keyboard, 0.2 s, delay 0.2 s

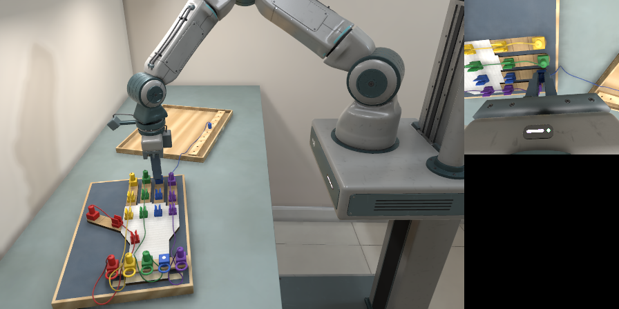R -199 508 811, 0 100 1, -16 -1 99, 11. Base. Camera 569, 0 49 87, 100 1 0

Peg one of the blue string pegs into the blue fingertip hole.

> z14
